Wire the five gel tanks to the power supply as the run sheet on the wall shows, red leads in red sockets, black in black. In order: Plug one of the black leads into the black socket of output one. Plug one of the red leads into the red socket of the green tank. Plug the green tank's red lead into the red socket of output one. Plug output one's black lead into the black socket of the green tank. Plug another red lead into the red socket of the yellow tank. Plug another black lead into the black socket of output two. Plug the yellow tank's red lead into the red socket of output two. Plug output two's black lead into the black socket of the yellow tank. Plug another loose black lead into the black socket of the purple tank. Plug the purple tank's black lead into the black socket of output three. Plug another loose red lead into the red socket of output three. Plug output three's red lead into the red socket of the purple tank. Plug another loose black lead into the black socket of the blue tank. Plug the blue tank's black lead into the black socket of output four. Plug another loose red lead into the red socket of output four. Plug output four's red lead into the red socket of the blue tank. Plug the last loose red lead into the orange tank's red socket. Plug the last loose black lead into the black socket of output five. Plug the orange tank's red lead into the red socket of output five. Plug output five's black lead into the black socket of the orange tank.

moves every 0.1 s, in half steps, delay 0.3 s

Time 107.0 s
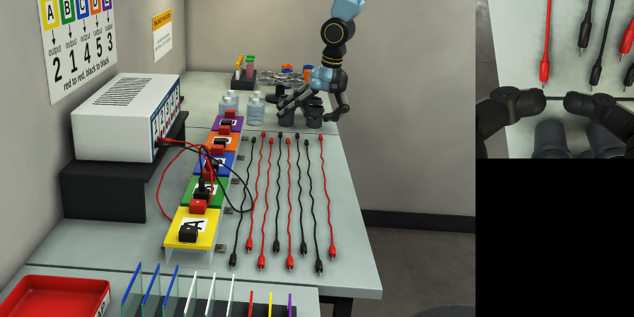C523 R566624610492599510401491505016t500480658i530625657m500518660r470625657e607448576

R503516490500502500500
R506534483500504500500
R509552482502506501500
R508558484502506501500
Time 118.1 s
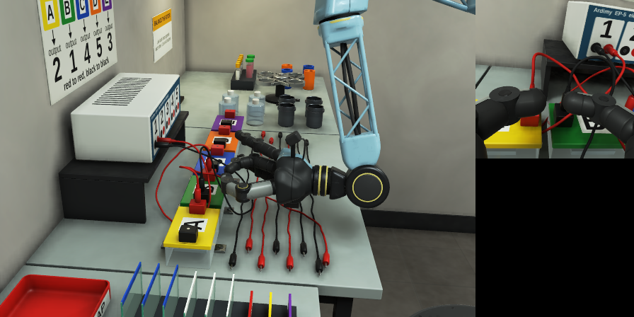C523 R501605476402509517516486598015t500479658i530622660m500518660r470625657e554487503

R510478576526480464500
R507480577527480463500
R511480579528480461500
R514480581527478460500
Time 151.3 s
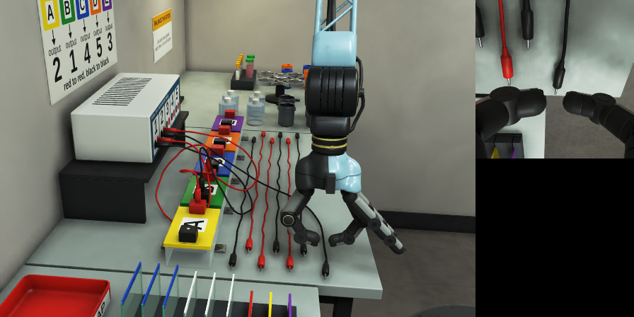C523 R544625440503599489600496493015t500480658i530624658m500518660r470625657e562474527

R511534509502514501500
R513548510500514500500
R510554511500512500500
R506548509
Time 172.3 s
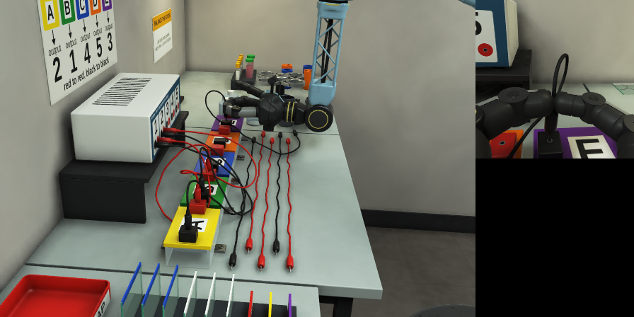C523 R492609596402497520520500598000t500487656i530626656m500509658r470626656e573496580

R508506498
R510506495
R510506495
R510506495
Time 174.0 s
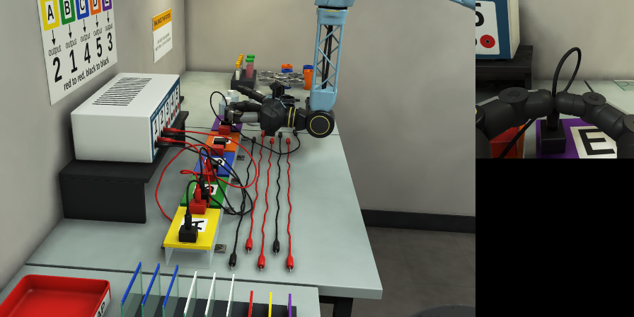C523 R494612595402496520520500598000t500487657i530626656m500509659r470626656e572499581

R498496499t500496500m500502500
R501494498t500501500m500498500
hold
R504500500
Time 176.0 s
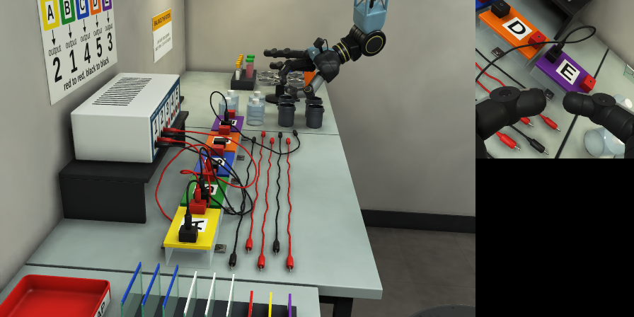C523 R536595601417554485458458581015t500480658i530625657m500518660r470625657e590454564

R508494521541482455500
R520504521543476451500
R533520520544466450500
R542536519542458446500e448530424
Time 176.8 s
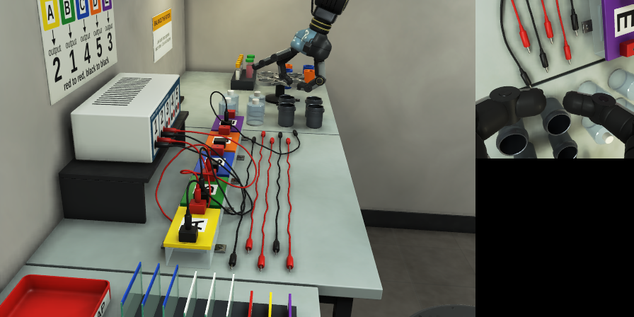C523 R546601611476597508407474525015t500480658i530625657m500518660r470625657e581449530

R503572502502492489500
R500552500502496497500
R500530500
hold
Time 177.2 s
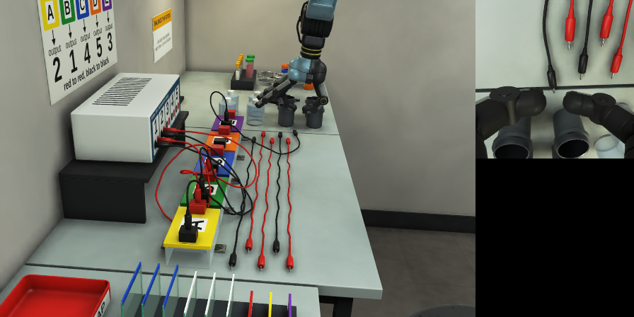C523 R550619613491599511401490509015t500480658i530625657m500518660r470625657e569462529

R500500500500500500500
hold
hold
R500512504500492500500
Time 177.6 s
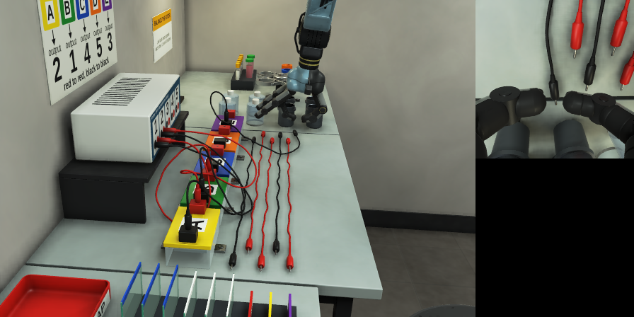C523 R550625613492599511401491508015t500480658i530625657m500518660r470625657e566468531

R499528509500484500500
R500546512500480500500e498520546
R500556512500482500500e496526549
R500552504500488500500e494528541
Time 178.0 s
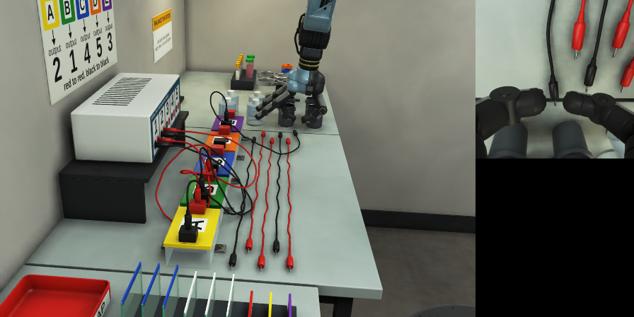C523 R550627613492599511400491504015t500480658i530625657m500518660r470625657e566468532

R499538502500494500500
R500520500
R500508500
hold
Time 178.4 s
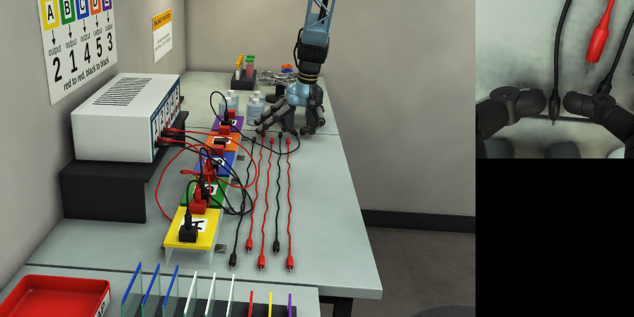C523 R550637615491599509401492493015t500480658i530625657m500518660r470625657e565474541

hold
R498502503t500501501m500498500
R497502505t500504501m500495500
R497504505m500495500
Rt500503501m500495500
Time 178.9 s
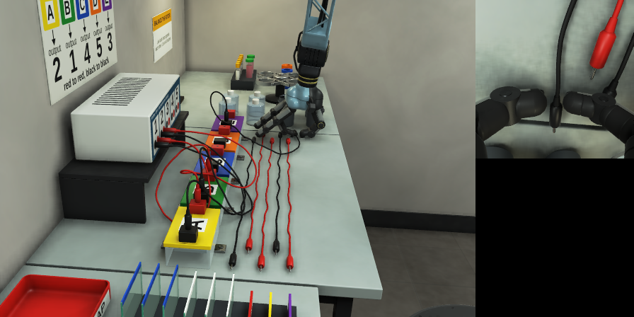C523 R550639615491599509401492492014t500480657i530625657m500518660r470625657e564476543

Rt500503501m500495500
Rm500495500
Rt500501499i500499501m500495497r500499501
R498502499500498500500t500508495i500496504m500485490r500495504
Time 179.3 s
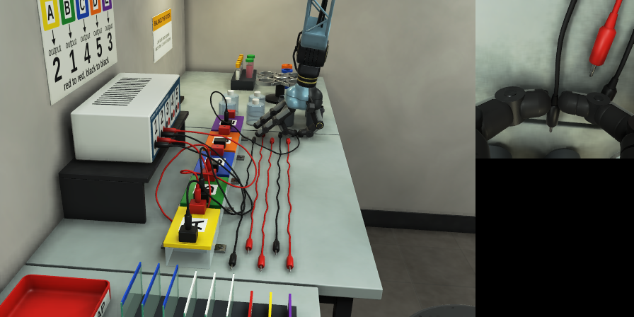C523 R550639616491599509401492492005t500484657i530625657m500513660r470625657e564476543

Rt500514490i500493506m500475482r500493506
Rt500518489i500491507m500473480r500493506
Rt500515491i500505495m500476483r500505495
Ri500507494
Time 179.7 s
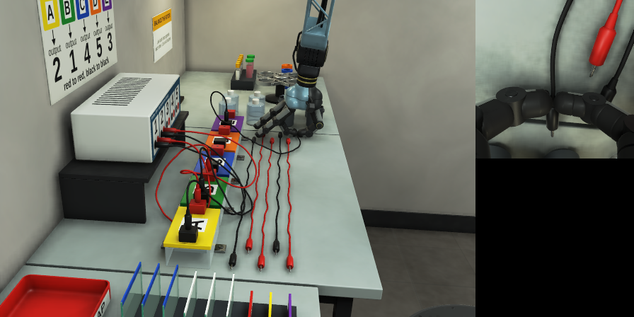C523 R549639616491599509401492491000t500486656i530623658m500508658r470622659e564476543

Ri500507495
Ri500506494
Ri500506495
hold
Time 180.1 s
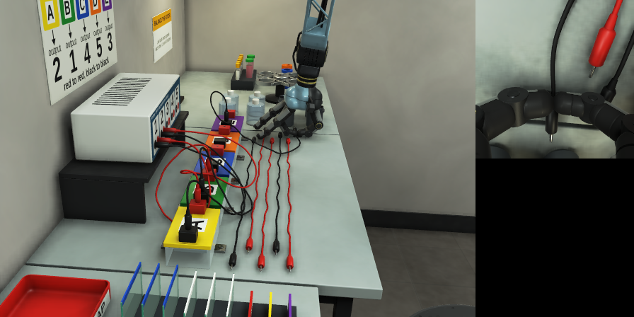C523 R549639616491599509401492491000t500487656i530620661m500508659r470624657e564476543

hold
hold
hold
hold
R499478495500498500500
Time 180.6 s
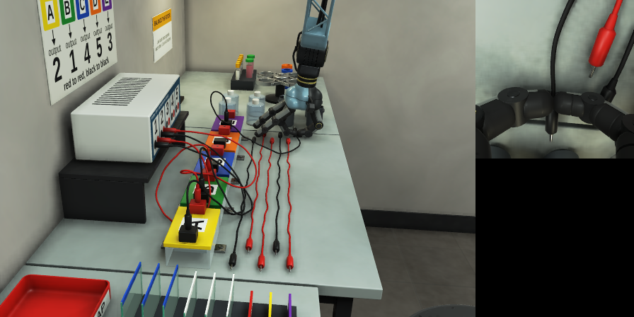C523 R549639616491599509401492491000t500487656i530626655m500508659r470626655e564476543

R494452487497496501500
R487422476496490502500
R480404464495484501500
R471398452492478502500
R462402439490472505500e547428465
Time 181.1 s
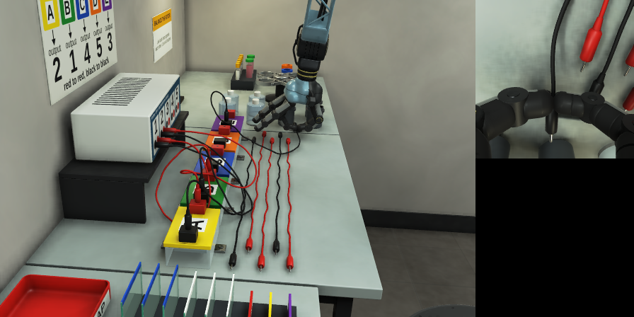C523 R548632614490599508401491489000t500487656i530626655m500508659r470626655e565472541

R453412432486466508500
R444422426485460510500
R435436418484458511500
R427446416482456510500
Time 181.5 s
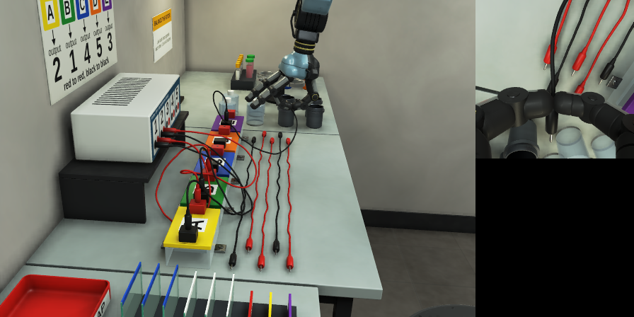C523 R541611602486599500405486472000t500487656i530626655m500508659r470626655e574457531

R421456415482454510500
R417466413482452510500
R412474409480452509500
R411478411479452508500e480524514
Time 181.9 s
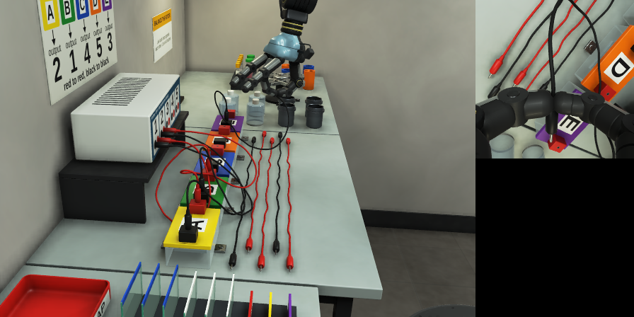C523 R527598585481597484420475446000t500487656i530626655m500508659r470626655e581448527

R409486410479452511500e474532519
R409492410480452514500e469540521
R410500408479452515500
R412510409480456518500
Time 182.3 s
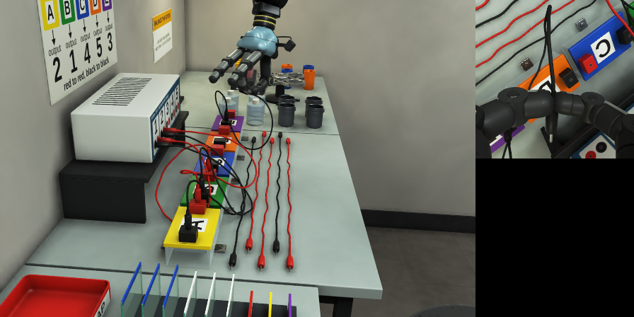C523 R508592565484592464445462426000t500487656i530626655m500508659r470626655e579450527

R415526413479462520500
R423540418481466519500
R437552434485476517500
R454556449490486513500
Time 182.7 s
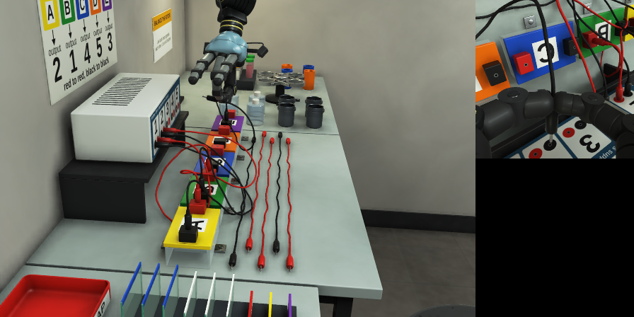C523 R489592545489584447477446419000t500487656i530626655m500508659r470626655e572459530

R471550466495492509500
R482540480497496505500
R492522490498500503500
hold
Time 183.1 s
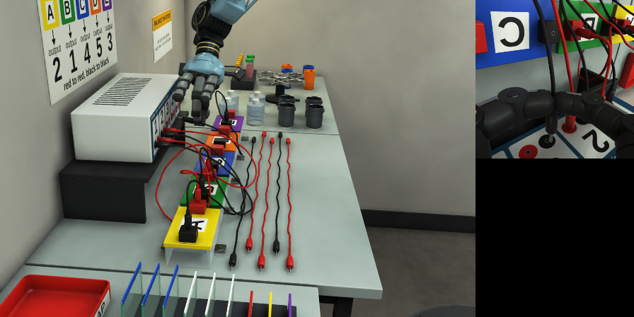C523 R477603532491578438496438422000t500487656i530626655m500508659r470626655e563473532

hold
hold
hold
R498498503
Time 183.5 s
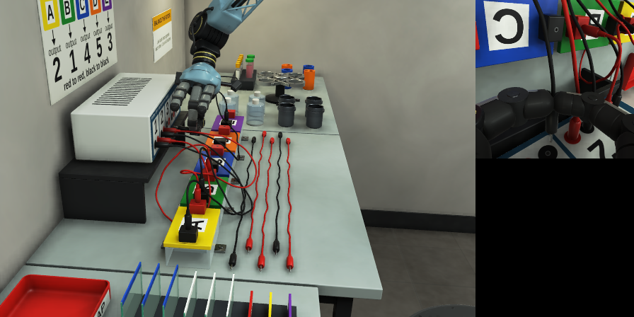C523 R476606530490577437498437422000t500487656i530626655m500508659r470626655e560478533

R494496506
R493496508
R493496508
R493496508
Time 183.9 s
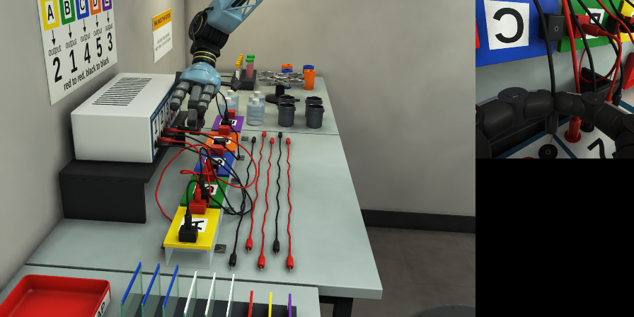C523 R475606531490577437498437422000t500487656i530626655m500508659r470626655e560478533

R491500504
R491502499
R490504497
R490502497
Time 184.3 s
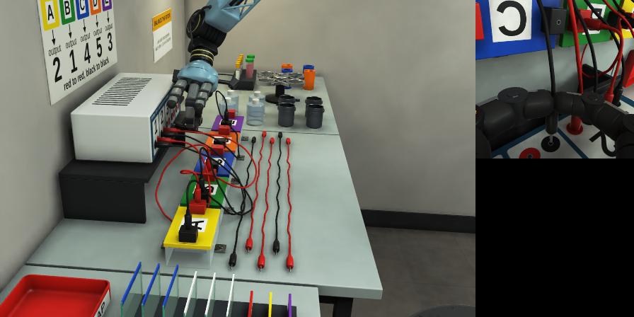C523 R473606532490577437498437422000t500487656i530626655m500508659r470626655e560479534

R492502498
R494500499
R496496502
R497492505
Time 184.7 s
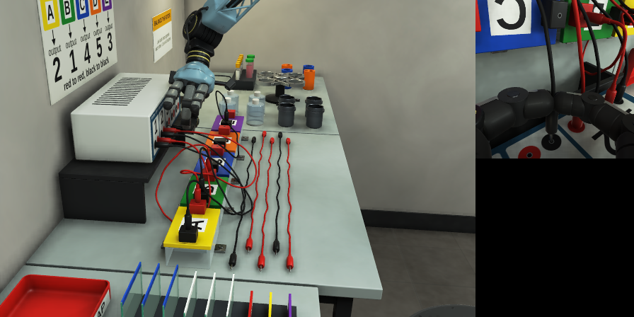C523 R471606532490577437498437422000t500487656i530626655m500508659r470626655e559481533

R498488508
R498486508
R497486510
R497486510
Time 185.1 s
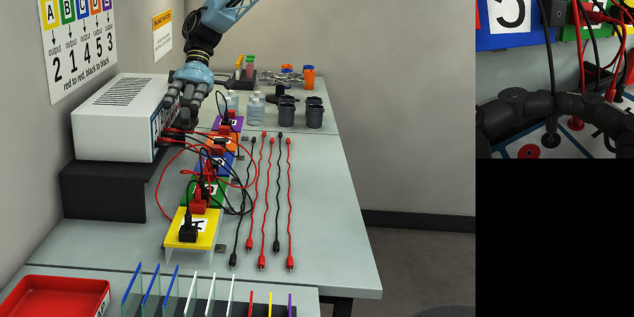C523 R471606532490577437498437422000t500487656i530626655m500508659r470626655e559481533

R494486510
R490488508
R487492506
R487498502
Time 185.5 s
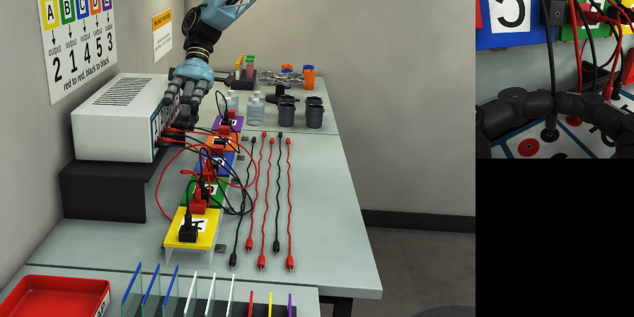C523 R471604533491577437498437422000t500487657i530626655m500508659r470626655e559480534

R485498502
R482498503
R482498503
hold
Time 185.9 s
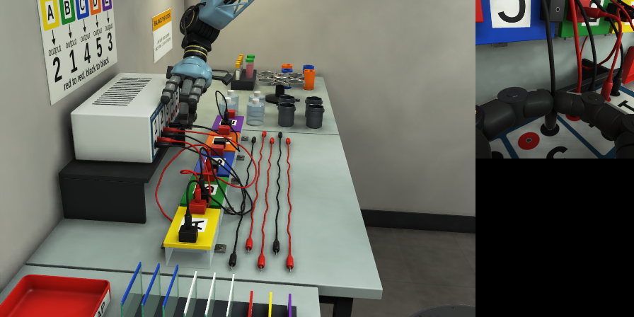C523 R470604533491577437498437422000t500486657i530626655m500508660r470626655e559482534

hold
hold
R492498502t500500501i500498502m500501499r500499502
R495498501t500496501m500509501e503496507
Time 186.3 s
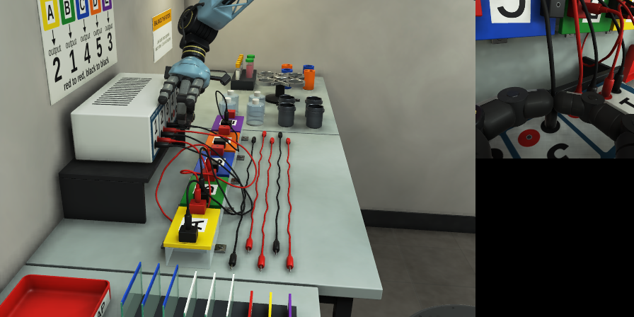C523 R469604533491577437498437423000t500486657i530626655m500508660r470626655e558482534

R497500501t500492501m500513500
Rt500491501
R500502500m500504500
Rt500498500
R503498502
